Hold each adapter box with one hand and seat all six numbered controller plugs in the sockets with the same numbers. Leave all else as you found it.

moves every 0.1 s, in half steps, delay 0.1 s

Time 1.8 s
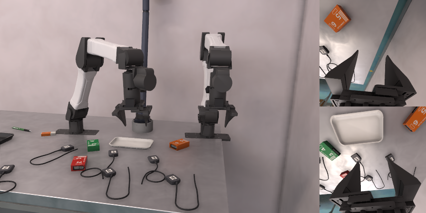C513 R477575484501600500600499497075 L550575487500600500600500497075

hold
R492498500500498500500 L495500495500498500500
R478498499498496500493 L487500487500496500481
R454498501496490499500 L469500474500492500500
R427498505494484499500 L448502461500486500500
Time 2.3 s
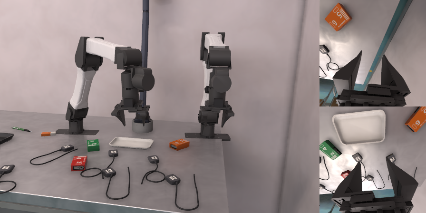C513 R475575485503600500600497497068 L549575485499600500600501498056

R400502513494478501500 L424504449500480500500
R381508525494472501500 L401508441500476500500
R372518537491470502500 L383512441500474500500
R369526547491470502500 L372518444500474500500
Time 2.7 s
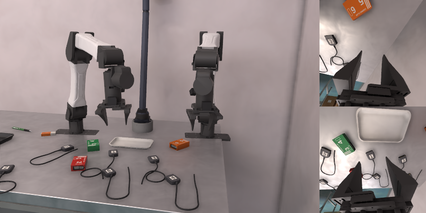C513 R459576487501600497599499511068 L536576477499600501600501509056

R379538549493474502500 L363524452500474500500
R400552546495478503500 L361530460502474499500
R430554534496484501500 L373538471502476499500
R456548522498488501500 L391548482500480498500
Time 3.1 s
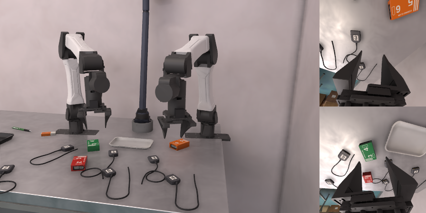C513 R437582496501600492596501527068 L512580468499600501597501525056

R477532511 L424548492500486498500
R490518506 L453544499500490500500
L477532501
L488520499
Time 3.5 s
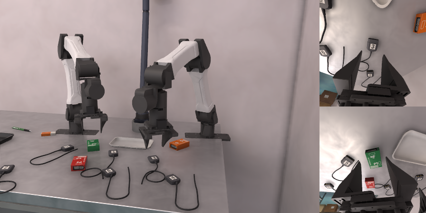C513 R431589499500600492595502532068 L495589466499600501594501535056

hold
L498504500
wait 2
R500514502 L502516500
R499530504501498502500 L502530500500498500500
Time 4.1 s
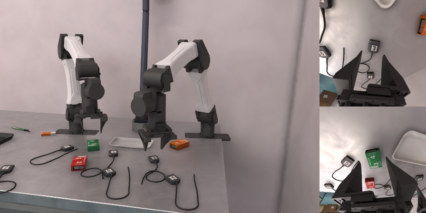C513 R431589499500600492595502532068 L494590466499600501594501535056

R500544502 L502544500
R502550499 L500548498500498502500
R500542498 L500542498
R500530500 L500528500
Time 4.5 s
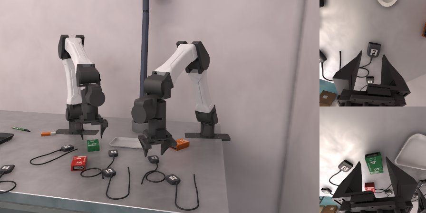C513 R431596500500600493595503532068 L495597466499600501593501536056

R500516500 L500516500
hold
hold
R498502500500500502460 L498502501502498500460
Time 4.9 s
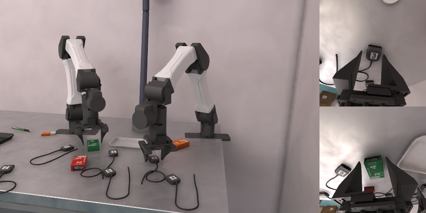C513 R431600500500600493595503532068 L495601466498600501593501536056

R498502500500500502460 L498502501502498500460
R500502500500500500460 L500500500500498500460
R500502500500500500460 L498500500500500500466
R500502500500500500490
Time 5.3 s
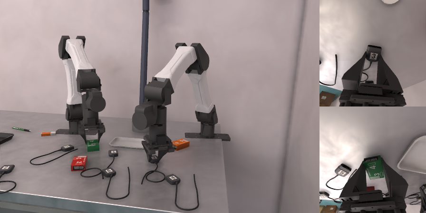C513 R431600500499600493595503533045 L495601466498600501593501536034

R500502500500500500490
R500502500500500500490
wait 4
R500492500 L500492500
R500480500 L502480499
R506462501501502496500 L499464496499498504500
R516450502504506493500 L492450490496496507500
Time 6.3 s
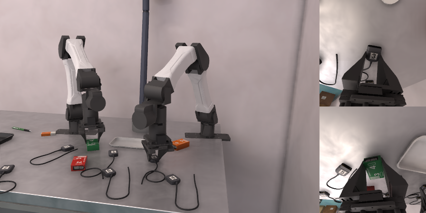C513 R431598500499600493595503532045 L495600466499600502593501536034

R534442504510516484500 L477448476489492518500
R552442506516526477500 L464454460482486531500
R575446506523536466500 L454460444474480547500
R594452504529546458500 L447460430467478558500
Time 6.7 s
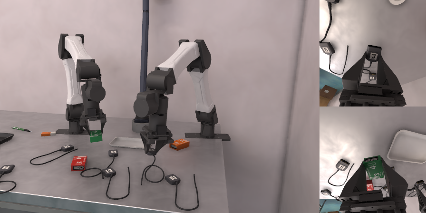C513 R437589500508600498597493524045 L492591462488599495591513540034

R603448500536550455500 L448452426464478563500
R604438496540550454500 L454440427464482565500
R597424489544548455500 L466426438462488565500
R588416484548544456500 L477412451462492563500
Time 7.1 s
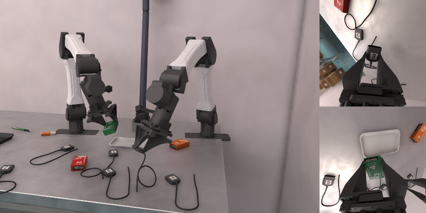C513 R454579500536593511593465490045 L482583448455584471572554544034

R581410481550540456500 L487402468461496558500
R575406479553538459500 L496396481461502558500
R566400473557534460500 L509394498458506554500
R557394467559530461500 L517394514457510551500
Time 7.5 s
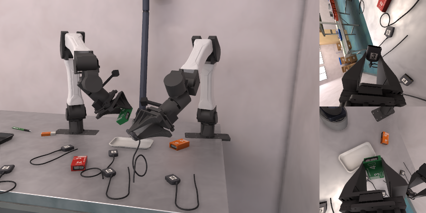C513 R470563497564573524574451454045 L480566441429551452543586528034

R548394464560526463500 L525396533456514545500
R537396466560520465500 L529402548455518541500
R526408467555514468500 L534412564455520534500
R515422471545510474500 L531424575456520528500
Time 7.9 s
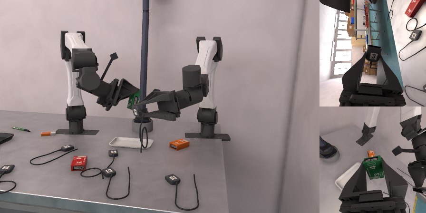C513 R479544490583545533552459425045 L484547446415513449516599500034

R507444479531506481500 L517444584462518522500
R503464488519502488500 L503462583470516515500
R501480494 L492482566481510510500
L487494546488504505500
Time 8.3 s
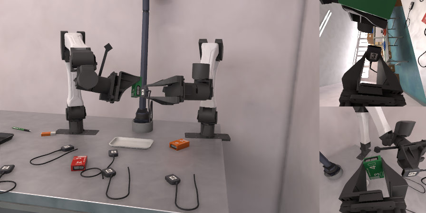C513 R481534486589528537544471415045 L488537458410490457501597476034

L488500526
L493498513
hold
hold
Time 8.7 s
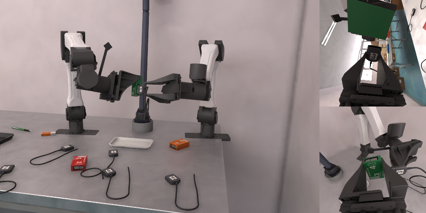C513 R481533486589526537544472415045 L485536466409485461497595470034

hold
hold
hold
hold
